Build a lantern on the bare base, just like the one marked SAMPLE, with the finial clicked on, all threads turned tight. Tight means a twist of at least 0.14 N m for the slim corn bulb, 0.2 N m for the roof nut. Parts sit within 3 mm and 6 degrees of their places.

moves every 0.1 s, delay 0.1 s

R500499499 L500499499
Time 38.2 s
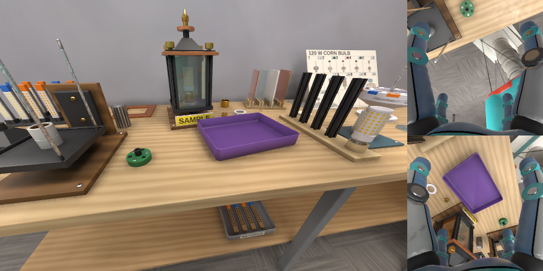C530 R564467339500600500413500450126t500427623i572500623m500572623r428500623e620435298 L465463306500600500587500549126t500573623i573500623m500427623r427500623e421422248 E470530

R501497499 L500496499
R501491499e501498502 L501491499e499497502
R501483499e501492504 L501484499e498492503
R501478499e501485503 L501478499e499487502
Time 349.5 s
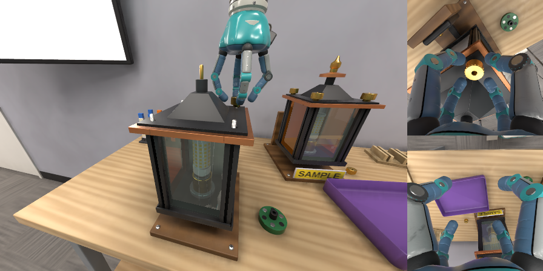C524 R589494261500600500450500586078t500454623i545500623m500546623r454500623e642452213 L519509320500600500598500520038t500526623i526500623m500474623r473500623e447459308 E510524

L500499499501449500500
L499499499501450500500
L499498499500449500500
L500498500500450500500
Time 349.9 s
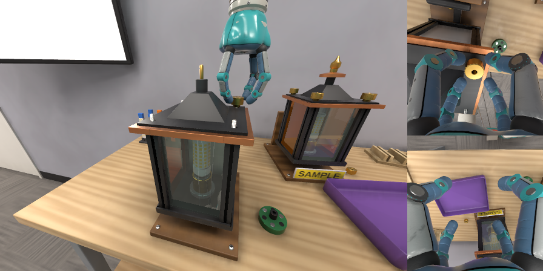C524 R589494261500600500450500586078t500454623i545500623m500546623r454500623e642452213 L519509320500600500564500577038t500526623i526500623m500474623r473500623e447457308 E510524

L500499500501449500500
L500499499501449500500t500497500i498500500m500502500r503500500
L500499499500449500500t500495500i496500500m500505500r506500500
L500500499500450500500t500495500
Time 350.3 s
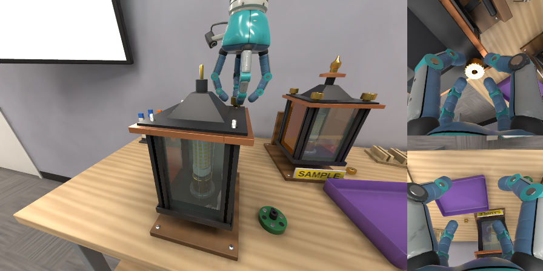C524 R589494261500600500450500586078t500454623i545500623m500546623r454500623e642452213 L519509321500600500482500598033t500522623i524500623m500476623r477500624e447455307 E510524

L500500499500449500500t500495500i495500500m500505500r506500500
L500499499500450499500t500495500i495500500m500505500r506500500
L499499499500456500500t500495500i495500500m500505500r506500500e498499500
L500499499500466500500t500500499i495500500m500505500r506500500
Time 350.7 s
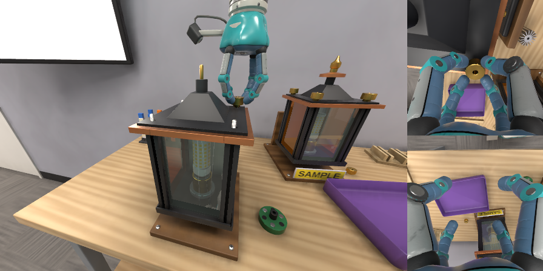C524 R589494261500600500450500586078t500454623i545500623m500546623r454500623e642452213 L519510321500600500423500564023t500518624i518500623m500482623r482500624e447454307 E510524

L501499499500490500500i495500500m500505500r502500499
L500499499500516500500t500501499i500500499m500505500r501500499
L500499499500534500500t500490497i489500495m500510495r513500494
L499499499500545500500t500481492i477500487m500521487r525500486
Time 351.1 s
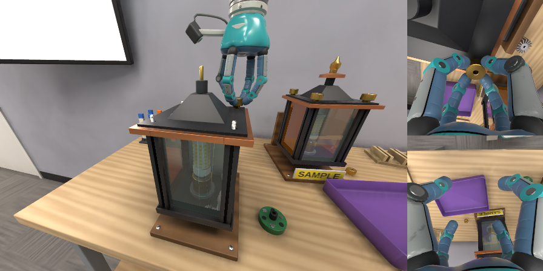C524 R589494261500600500450500586078t500454623i545500623m500546623r454500623e642452213 L519510321500600500437500578021t500519623i518500623m500485624r483500623e447455307 E510524

L499499499500550500500t500477487i470500480m500527480r531500479
L500499499500551500500m500527480
L500498499500551500500t500478487m500528480r530500479
L500498500500551500500t500478487i470500480
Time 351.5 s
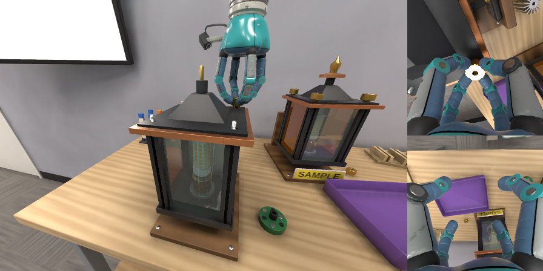C524 R589494261500600500450500586078t500454623i545500623m500546623r454500623e642452213 L519510320500600500509500600018t500517623i516500623m500485622r485500623e447457308 E510524

L500498500500551500500t500478486i470501479m500528479r531501478
L500498500500551500500t500477485i468501477m500530477r532501476
L500498500500551500500
L501498500500551499500i468501477r532501476
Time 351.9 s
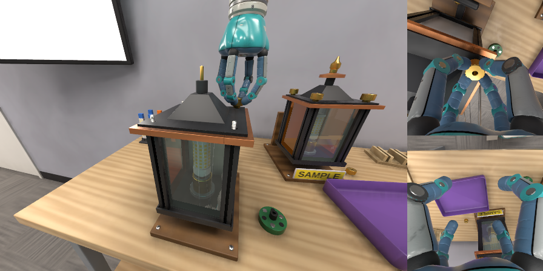C524 R589494261500600500450500586078t500454623i545500623m500546623r454500623e642452213 L519510320500600500582500557018t500516622i516500622m500485622r485500623e447459308 E510524

L501498500500550499500
L501498500500551500500
L501498500500551500500
L501498500500550500500
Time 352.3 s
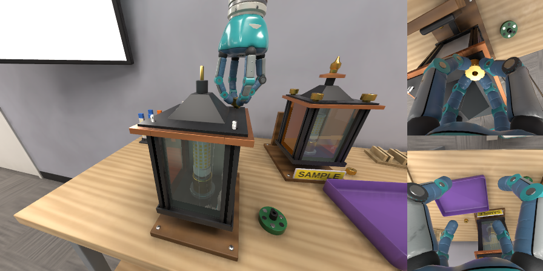C524 R589494261500600500450500586078t500454623i545500623m500546623r454500623e642452213 L519510321500600500600500492018t500516622i516500622m500485622r485500623e447460308 E510524

L501498499500550500500
L502498499500551500500
L502498499500551500500
L501498499500551500500
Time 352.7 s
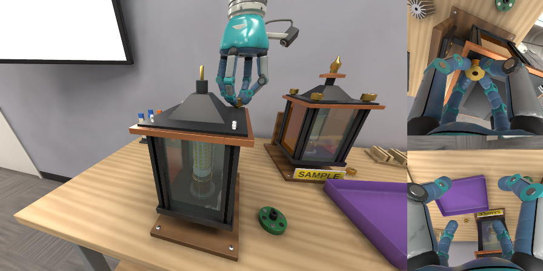C524 R589494261500600500450500586078t500454623i545500623m500546623r454500623e642452213 L519510321500600500559500419018t500516622i516500622m500485622r485500623e447461309 E510524

L502498499500551500500
L502498499500551500500
L501498498499550500500
L501498498499550500500
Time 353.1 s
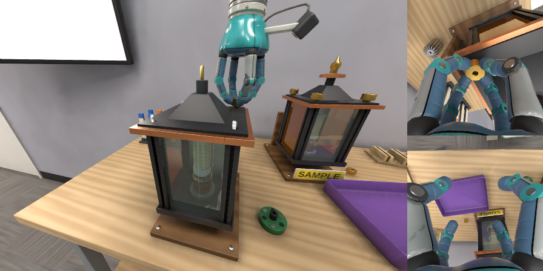C524 R589494261500600500450500586078t500454623i545500623m500546623r454500623e642452213 L519510321500600500486500401018t500516622i516500622m500485622r485500623e447462309 E510524

L501498498500552500500
L501498498500551500500t500480488i472501481m500527481r529501481
L501498498500544500500t500491496i487500494m500512494r513500494
L501498498500535500500t500501500i501500500m500499500r499500500
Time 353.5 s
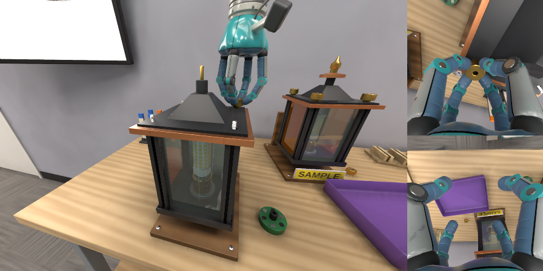C524 R589494261500600500450500586078t500454623i545500623m500546623r454500623e642452213 L519510321500600500429500429018t500517623i516500623m500485623r485500623e447463309 E510524

L500498498500521500500t500502500i502500500m500498500r499500500
L500499498500508500500t500503500i503500500m500497500r498500500
Lt500503499i503500499m500497499r497500499
Lt500507500i507500500m500491500r491500499
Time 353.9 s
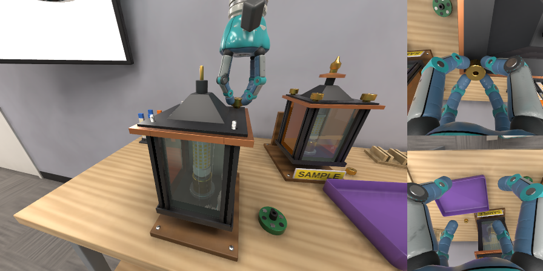C524 R589494261500600500450500586078t500454623i545500623m500546623r454500623e642452213 L519510321500600500417500444025t500520623i519500623m500482623r481500624e447463309 E510524

Lm500492500r490500499
Li505500501r494500500
hold
Li502500500
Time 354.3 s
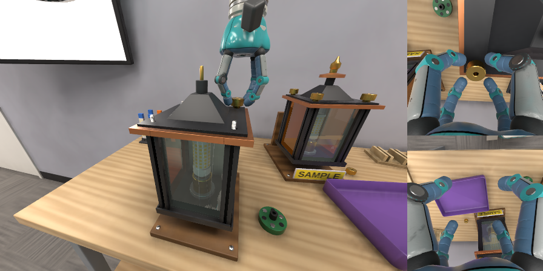C524 R589494261500600500450500586078t500454623i545500623m500546623r454500623e642452213 L519510320500600500417500444039t500526623i526500623m500474623r473500623e447463309 E510524

L499499500i501500500
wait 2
L500498499
L500498499500495500500
L500498499500484500500
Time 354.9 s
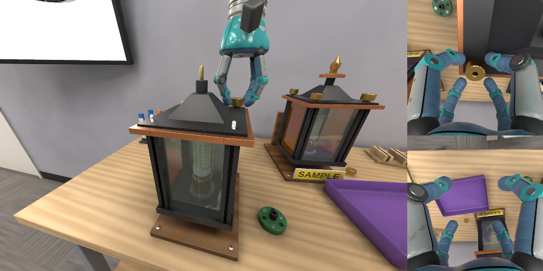C524 R589494261500600500450500586078t500454623i545500623m500546623r454500623e642452213 L519510321500600500418500443039t500526623i526500623m500474623r473500623e447463309 E510524

L500498499500471500500
L500498499500459500500
L500498499500452500500
L499497499500449500500
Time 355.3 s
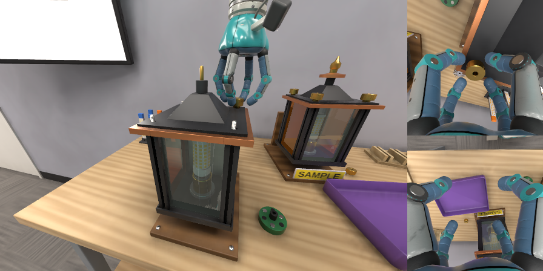C524 R589494261500600500450500586078t500454623i545500623m500546623r454500623e642452213 L519510320500600500456500410039t500526623i526500623m500474623r473500623e447463309 E510524

L499497499501450500500
L500498499501449500500
L500499499500450499500
L500499500500449499500
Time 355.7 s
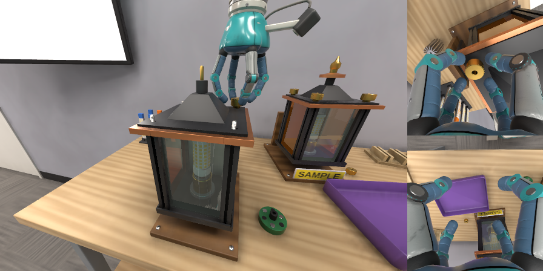C524 R589494261500600500450500586078t500454623i545500623m500546623r454500623e642452213 L519510320500600500531500405039t500526623i526500623m500474623r473500623e447461309 E510524

L500499500500449500500
L500498499500450500500
L500498498501449500500
L500499499501449500500
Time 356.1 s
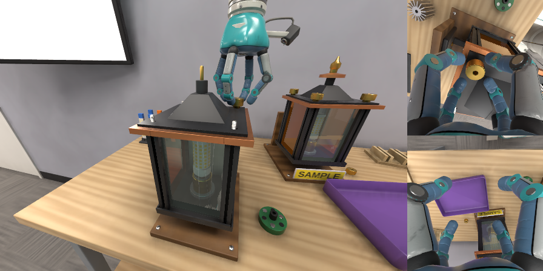C524 R589494261500600500450500586078t500454623i545500623m500546623r454500623e642452213 L519510321500600500593500462039t500526623i526500623m500474623r473500623e447460308 E510524

L500499499500449500500
L500498499500450500500
L500498499500450500500
L499499499500450500500
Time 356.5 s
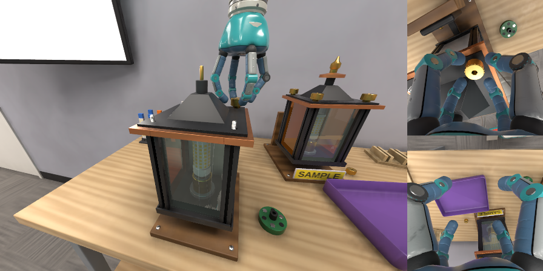C524 R589494261500600500450500586078t500454623i545500623m500546623r454500623e642452213 L519510320500600500596500529039t500526623i526500623m500474623r473500623e447459308 E510524

L499499500500449500500
L500498499501449500500
L500498499501449500500
L500499499500450500500
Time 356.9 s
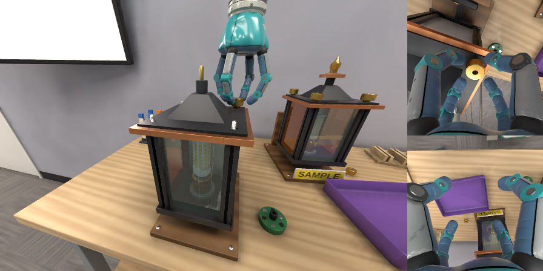C524 R589494261500600500450500586078t500454623i545500623m500546623r454500623e642452213 L519510320500600500539500592039t500526623i526500623m500474623r473500623e447457308 E510524

L500499500500449500500t500495500i495500500m500504500r505500500
L500499499500449500500
L500500499500449500500
L500500499500450500500t500495500i495500500m500504500r505500500
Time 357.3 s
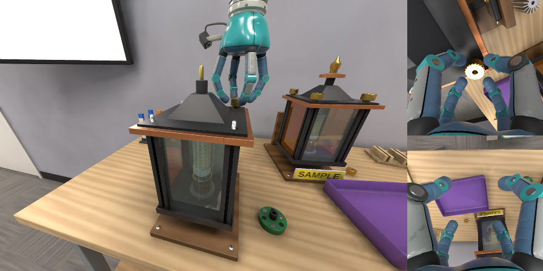C524 R589494261500600500450500586078t500454623i545500623m500546623r454500623e642452213 L519510320500600500472500596032t500522623i522500623m500477623r477500623e447455307 E510524

L500500499501453500500i495500500m500504500r505500500
L499499499501461500500t500495500i495500500m500504500r505500500
L500499499500477500500t500499500i495500500m500504500r505500500
L500499499500503500500t500501500i499500500m500504500r503500500
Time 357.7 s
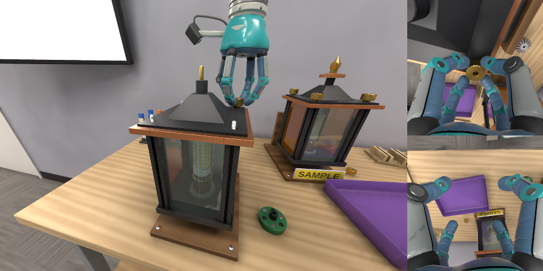C524 R589494261500600500450500586078t500454623i545500623m500546623r454500623e642452213 L519510321500600500420500561024t500518623i518500623m500481623r481500623e447453307 E510524

L500499499500526500500m500504501r500500499
L500499499500540500500i500500499m500505500r500500499
L500499499500548500500t500496499i494500498m500504498r506500498
L499499499500551500500t500487494i481500490m500517490r519500491
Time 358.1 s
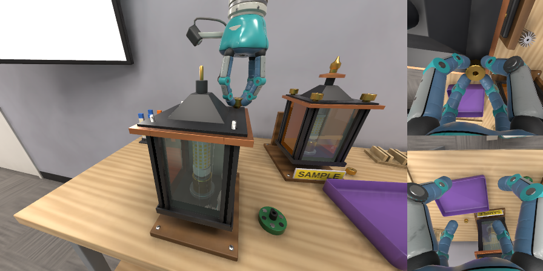C524 R589494261500600500450500586078t500454623i545500623m500546623r454500623e642452213 L519510320500600500453500588023t500520623i518500624m500483624r482500623e447455308 E510524

L499498500500551500500t500479488i470500481m500527481r530500482
L500498500500551500500t500476484i466500475m500531476r533500476
L500498500500550500500t500477485i467500476m500531477
L500498500500550500500t500478486
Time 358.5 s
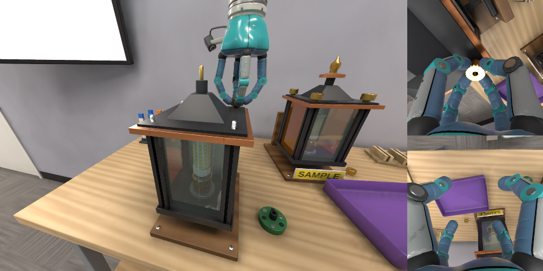C524 R589494261500600500450500586078t500454623i545500623m500546623r454500623e642452213 L519511320500600500528500596018t500517622i516500623m500485622r485500622e447457308 E510524

L500498500500551500500m500530478
L500498500500552500500
L500498500500551500500
L500498499500551500500
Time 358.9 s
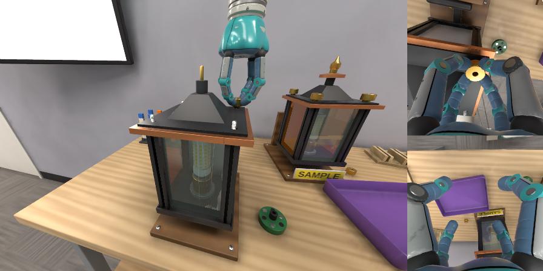C524 R589494261500600500450500586078t500454623i545500623m500546623r454500623e642452213 L519511321500600500592500540018t500516622i516500623m500485622r484500622e447459308 E510524

L501498499500551500500
L501498499500550500500
L501497499500551500500
L501498499500551500500
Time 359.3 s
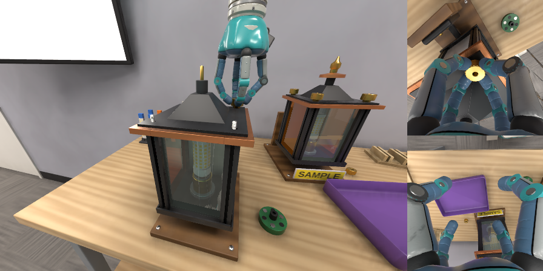C524 R589494261500600500450500586078t500454623i545500623m500546623r454500623e642452213 L519511321500600500594500465018t500516622i516500623m500485622r485500622e447461308 E510524

L501498499500551500500
L501497499500551500500
L501498499499551500500
L501498499499551500500
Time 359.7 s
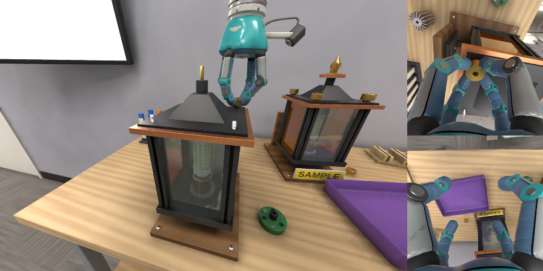C524 R589494261500600500450500586078t500454623i545500623m500546623r454500623e642452213 L519511321500600500550500413018t500516622i516500623m500485622r484500622e447462309 E510524

L501497498500551500500
L500498498500551500500
L500498498500550500500
L500498498500551500500i467499476m500530479r532499476
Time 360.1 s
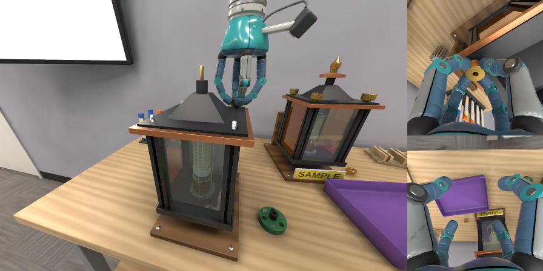C524 R589494261500600500450500586078t500454623i545500623m500546623r454500623e642452213 L519511321500600500466500406018t500516622i516500623m500485622r484500622e447463309 E510524

L500498498500548500500t500486493i478499487m500519489r522499487
L500497498500540500500t500498499i496500499m500504499r504500499
L500497498500529501500t500501500i501500500m500499500r499500500
L500498498500514501500t500502500i502500500m500498500r498500500
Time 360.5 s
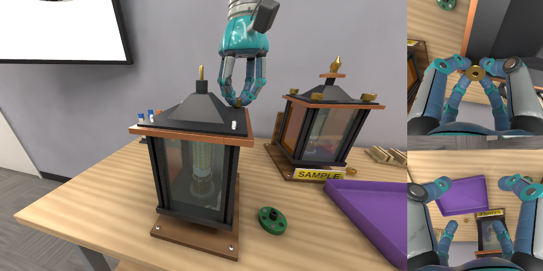C524 R589494261500600500450500586078t500454623i545500623m500546623r454500623e642452213 L519510321500600500419500442021t500518623i517500623m500483623r483500623e447463309 E510524

L499499499500503500500t500503499i503500499m500497499r497500499
L499499499t500506499i507500499m500493499r494500499
L499498499500500500500t500507501i508500500m500491500r492500500
Lt500505501m500493500r494500500
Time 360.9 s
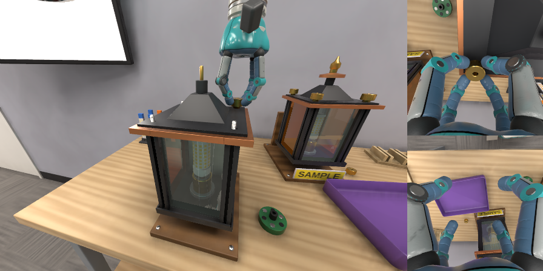C524 R589494261500600500450500586078t500454623i545500623m500546623r454500623e642452213 L519511320500600500417500444030t500522622i521500622m500479622r479500623e447463309 E510524

Lm500496501
L500499500500492500500r499500500
L500499500500479500500
L500498499500466500500
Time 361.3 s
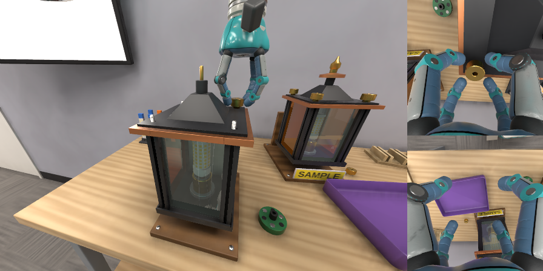C524 R589494261500600500450500586078t500454623i545500623m500546623r454500623e642452213 L519510321500600500426500433039t500526623i526500623m500473623r474500623e447463309 E510524

L500498499500456500500
L500498499500451500500
L500497499500449500500
L500497499501449500500
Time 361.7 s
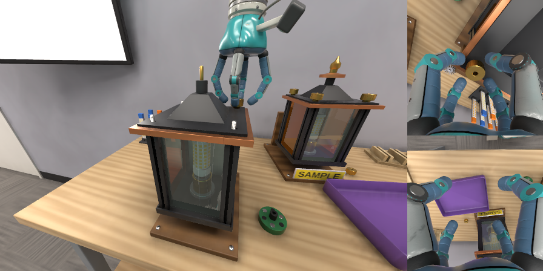C524 R589494261500600500450500586078t500454623i545500623m500546623r454500623e642452213 L519510320500600499489499401039t500526623i526500623m500473623r474500623e447462309 E510524

L500498499501450500500
L500499499500449500500
L499499500500449499500
L499498500501450500500
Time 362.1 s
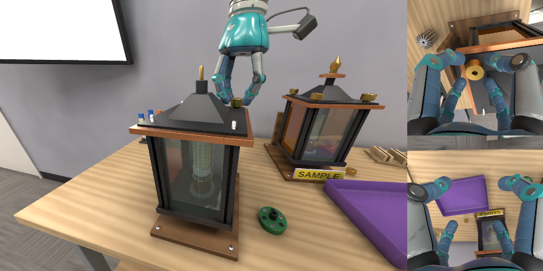C524 R589494261500600500450500586078t500454623i545500623m500546623r454500623e642452213 L519510321500600500562500422039t500526623i526500623m500473623r474500623e447461308 E510524

L500498499500450500500
L501499498500449500500
L500499499500450500500
L500499499501449500500
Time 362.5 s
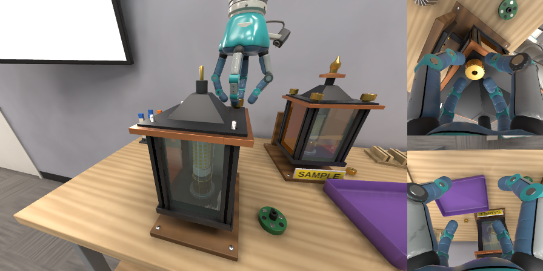C524 R589494261500600500450500586078t500454623i545500623m500546623r454500623e642452213 L519510320500600500599500487039t500526623i526500623m500473623r474500623e447460308 E510524

L499498499501449500500
L499498499500449500500
L500499499500449500500e500501500
L500499499500450500500
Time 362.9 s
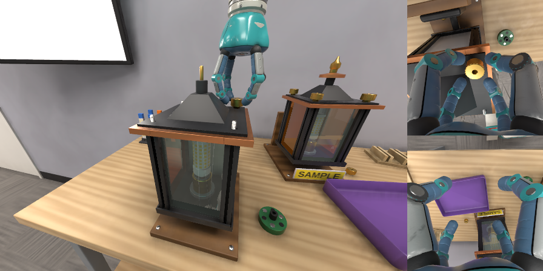C524 R589494261500600500450500586078t500454623i545500623m500546623r454500623e642452213 L519510321500600500585500552039t500526623i526500623m500473623r474500623e447459308 E510524

L500499499500450500500
L500498500501449500500
L500498499501449500500m500501500
L500499499500449500500t500495500i495500500m500505500r504500500
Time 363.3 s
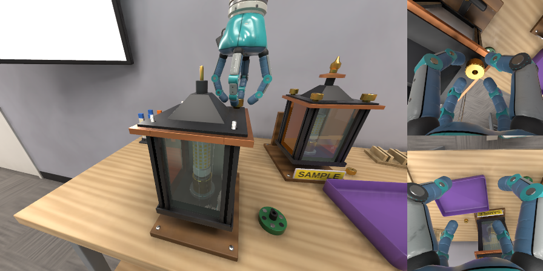C524 R589494261500600500450500586078t500454623i545500623m500546623r454500623e642452213 L519510320500600500515500599039t500526623i526500623m500474623r474500623e447457308 E510524

L500500500500449500500
L500500499500449500500m500505500r504500500
L500500499500449500500t500495500i495500500m500506500r504500500
L499500499500455500500i495500500m500505500r504500500
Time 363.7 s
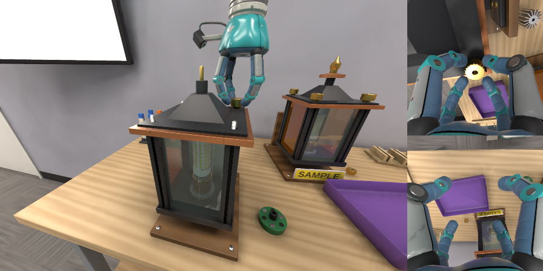C524 R589494261500600500450500586078t500454623i545500623m500546623r454500623e642452213 L519510320500600500442500581028t500521623i521500623m500479623r478500623e447456308 E510524

L499499499500463500500t500495500i495500500m500506500r504500500
L500498499500484500500t500499500i495500500m500506500r504500500
L500498499500511500500t500501500i495500500m500506500r504500500
L500499499500532500500i499500500m500501499r502500500
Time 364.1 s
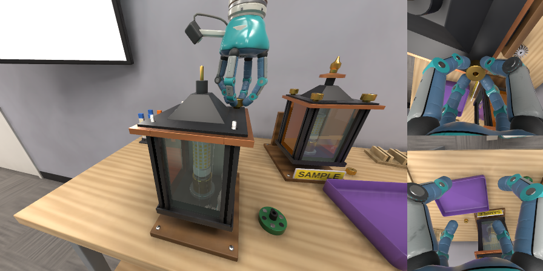C524 R589494261500600500450500586078t500454623i545500623m500546623r454500623e642452213 L519510320500600500424500565022t500519624i517500624m500483624r482500623e447455307 E510524

L500499499500544500500t500488495i486500493m500515492r513500494
L500499500500549500500t500479489i474500483m500526483r525500485
L500499500500550500500t500474484i467500475m500533475r532500477
L500498500500551500500
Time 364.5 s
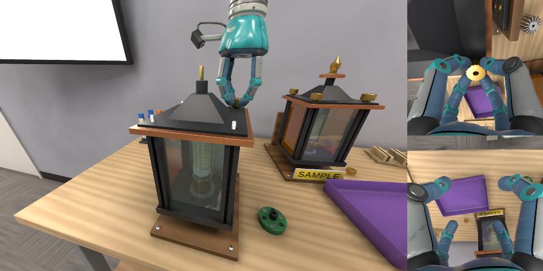C524 R589494261500600500450500586078t500454623i545500623m500546623r454500623e642452213 L519511320500600500476500597018t500517623i516500623m500485623r484500622e447457308 E510524

L500498499500551499500m500532476r530500478
L500498499500551499500t500477485
L500498499500551500500
L501498499500551500500t500480488i472500481m500529481r526500483
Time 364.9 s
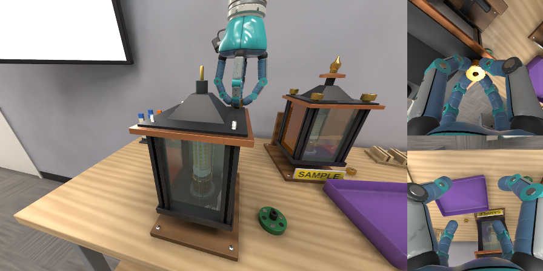C524 R589494261500600500450500586078t500454623i545500623m500546623r454500623e642452213 L519511320500600500559500580018t500516623i515500623m500485623r484500622e447459308 E510524

L501498499500551500500t500483491i477501485m500524485r521501487
L501497499500551500500t500482490i475501484m500525484r523501486
L501498499500551500500t500480488i472501481m500528481r526501483
L501498499500551500500t500478486i469501478m500531478r529501480
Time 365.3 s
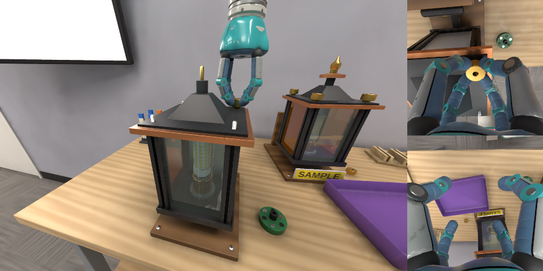C524 R589494261500600500450500586078t500454623i545500623m500546623r454500623e642452213 L519511321500600500597500526018t500517623i516500623m500485623r484500622e447460308 E510524

L501498499500552499500t500477485i468501476m500532476r530501478
L501498499500551500500
L501497498500552500500
L501498498500552500500
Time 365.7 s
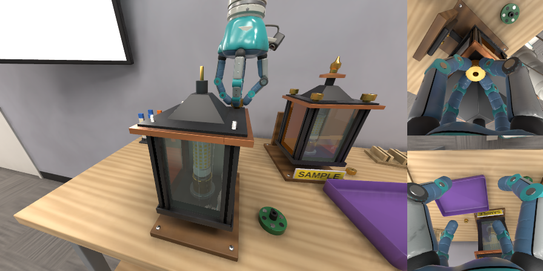C524 R589494261500600500450500586078t500454623i545500623m500546623r454500623e642452213 L519511321500600500582500443018t500517623i515500623m500485623r484500622e447461309 E510524

L501498498499552500500
L501497497499553500500i469501477r531501478
L500498497500553500500i471501478m500530478r532501477
L499498497500552500500
